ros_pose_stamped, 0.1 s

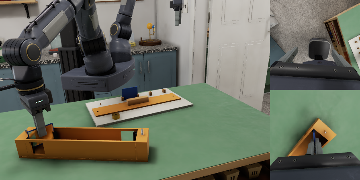R 137 -731 67, 2 1 -100, -81 58 -1, 3. L 428 124 292, 0 0 -100, 0 -100 0, 110. Base. Camera 560 -1198 379, -27 90 -34, 96 27 -5
right_pose: {position: {x: 0.1369, y: -0.7314, z: 0.0668}, orientation: {x: -0.457, y: 0.889, z: 0.001, w: 0.011}}
right_gripper: {position: 0.0029}
left_pose: {position: {x: 0.4279, y: 0.1241, z: 0.2917}, orientation: {x: -1.000, y: 0.000, z: 0.001, w: 0.000}}
left_gripper: {position: 0.1100}
base: {forward: 0.0000, left: 0.0000, turn_left: 0.000}

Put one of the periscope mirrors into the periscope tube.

right_pose: {position: {x: 0.1360, y: -0.7309, z: 0.0607}, orientation: {x: -0.457, y: 0.889, z: 0.001, w: 0.011}}
right_gripper: {position: 0.0000}
left_pose: {position: {x: 0.4279, y: 0.1239, z: 0.2917}, orientation: {x: -1.000, y: 0.000, z: 0.000, w: 0.000}}
base: {forward: 0.0001, left: 0.0001, turn_left: 0.001}
